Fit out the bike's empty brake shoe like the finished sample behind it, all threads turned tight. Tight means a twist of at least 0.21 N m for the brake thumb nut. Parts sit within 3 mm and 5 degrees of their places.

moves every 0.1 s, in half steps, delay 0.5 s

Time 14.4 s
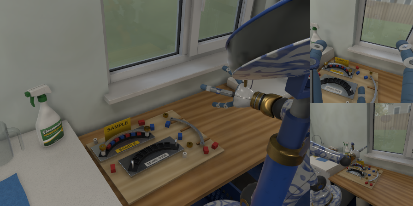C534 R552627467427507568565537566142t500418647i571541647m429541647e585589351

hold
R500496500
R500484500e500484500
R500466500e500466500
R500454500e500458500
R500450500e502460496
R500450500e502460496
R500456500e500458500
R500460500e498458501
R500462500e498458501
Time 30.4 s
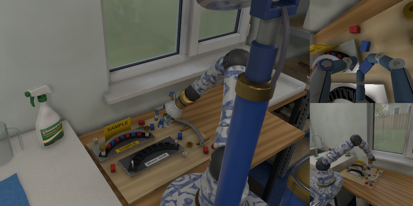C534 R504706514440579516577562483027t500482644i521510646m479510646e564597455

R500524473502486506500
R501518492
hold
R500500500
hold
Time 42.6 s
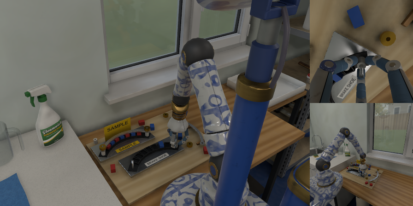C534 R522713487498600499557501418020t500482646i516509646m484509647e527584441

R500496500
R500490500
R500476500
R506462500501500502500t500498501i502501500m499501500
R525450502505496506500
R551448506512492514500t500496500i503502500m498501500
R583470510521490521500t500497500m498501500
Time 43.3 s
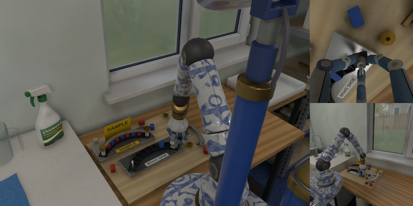C534 R522713487498600499557501418027t500479646i518511646m481511647e527584441

R607494513529486528500
R621506514533484529500t500497500i503502500m497502500e651500493
R625508516533484529500t500498500i502501500e648516490
R617508515534484526500t500496500i504502500m496502500e648530485
R608508515534486524500t500498500i502501500m498501500e641538476
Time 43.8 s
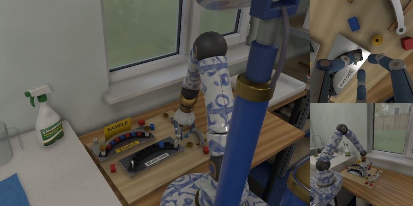C534 R529702488491599506560510421032t500476647i521512646m479512647e535576435

R584504512527490519500t500497500i503502500m497502500
R556504507519494513500
R528502502511498506500
hold
R501500502
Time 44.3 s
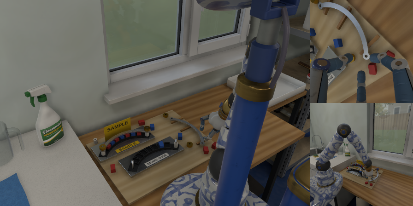C534 R560704493464588530563547438041t500471647i524514646m476514647e572578432

hold
R500502500
R496510495
R489522494
R485536489
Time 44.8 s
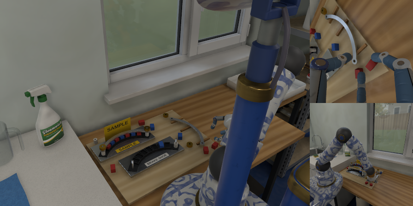C534 R570704494456581539561559447046t500469647i527516646m473516647e589584428

R485546489
R492542494
R497532497
R502518499
hold
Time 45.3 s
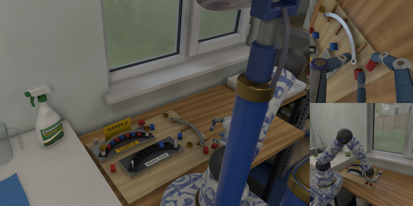C534 R568708493456581539561559447046t500469647i527516646m473516647e590585429

hold
Rt500502500i499499500m502499500
Rt500505500i496498500m505497500
Rt500505500
Rt500505500i496498500m505497500
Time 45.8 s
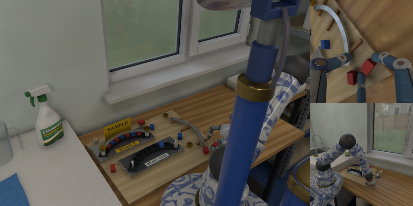C534 R567716492456581539561559447046t500469647i527516646m473516647e597592431

Rt500504500i496497500m504497500
Rt500503500i496497500
Rt500502499i497498499m504498498
Rt500504498i494497497m507496496
Rt500501500i497499499m503499499
Rt500499501i496499500
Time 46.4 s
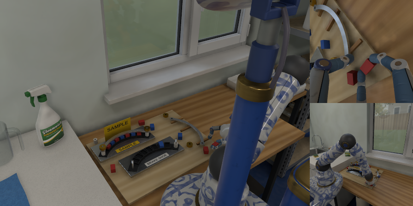C534 R567716492456581539561559447035t500475647i523513646m478513647e597592431

Rm503501500
hold
Ri495499499
Rm504500499
R500498500i494500499m505500499
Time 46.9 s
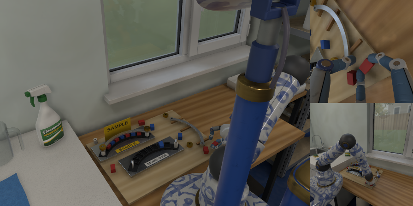C534 R567716492456581539561559447030t500479646i522511646m479510646e597592431

R500484500
R499464498i494499498m506499499
R490438498499496498500
R479418497498490501500i494498497m507498498
R449418496501478502500i493499498
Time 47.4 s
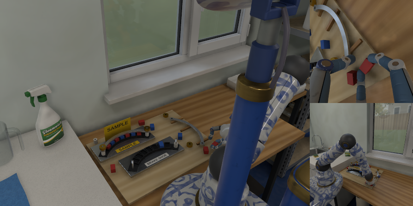C534 R567716492456581539561559447031t500478647i521511647m479512647e597592431

R421432495503466503500i493499497m508498497
R397458494504456505500
R386482493505450506500m508498497
R381496492508450509500m508498497e495516531
R381500492512452514500i492498498m509498497e503524537
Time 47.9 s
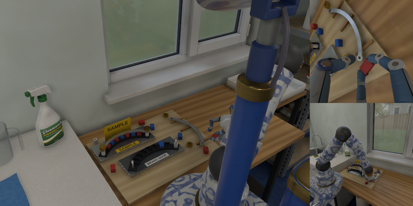C534 R564701491454581537563559450031t500478647i521511647m479512648e587582428

R389506491513454515500e503532543
R394516491513458515500i491498497
R419534496511468512500
R451552498508480509500m510498497
R476554500i491498497m510498496
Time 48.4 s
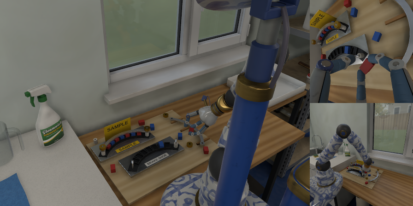C534 R534694489438576518575564483031t500478647i521512647m479512647e577578430

R492544499503498503500i490498497
R499524498
R503508500m510498496
Ri489498496m511498496
hold
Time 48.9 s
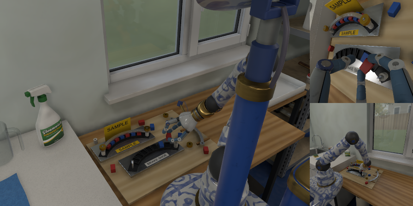C534 R512702487427568504568572511030t500478647i521511647m479512647e578590443

hold
Ri488498496
R499502498499500498500
R499508496498500494500i488498495
R500510494498500494500m512498496
R499508496499500496500i487498495
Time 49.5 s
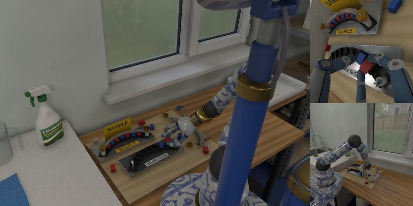C534 R512707487427568504568573512030t500478647i521511647m480511647e581596447

R500506497
R503504497
hold
R503500497i487499495m513498495
R502502496497500497500i486499495
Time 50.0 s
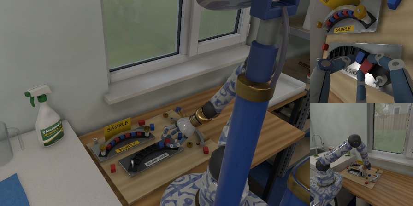C534 R512709486429570504570571511030t500478647i521511647m480511647e579595447

R499504498495500491500
R496506501491500484500
R493506501489500481500i485500495
R491504502489500481500i484500495m513498496
R491502502489500481500
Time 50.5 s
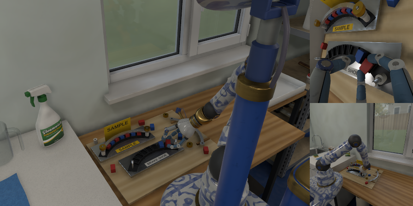C534 R512710486429571504571570511030t500478647i521510647m480511647e579596447

R493502501493500485500
R497500500496500493500i483500495
Rm513498495
hold
Ri482499494
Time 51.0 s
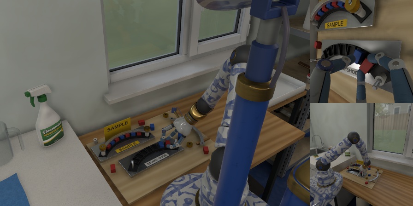C534 R511711487440580497580560506030t500478647i521511647m480511647e567592449

Rt500495500i487502494m509500495
Rt500491500i491505495m504503496
Rt500492500i493506495m502504496
Ri494505496m502503497
R502500499i495505497m501503498
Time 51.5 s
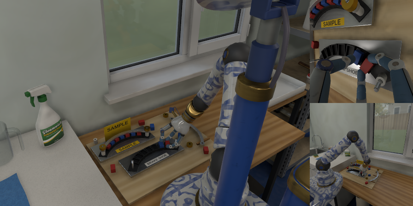C534 R511711487444583495583556504030t500478647i521511647m480511647e561590449

Ri496504499m500502500
Ri497504500m499502500
Ri498503500m498501501
Ri499502501m497501501
Ri499502501m496499502
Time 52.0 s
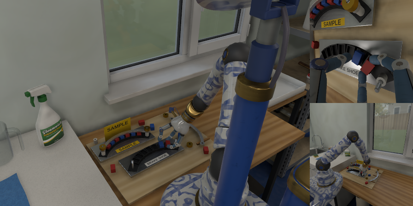C534 R510711487444583495583556504040t500469647i521515644m479515644e561590449

Ri500502501m496499502
Ri501502501
R500496500i502501502
R500486500i503501502
R502474499i503500501
R516466500498504494500i502498500
R544468499493514482500
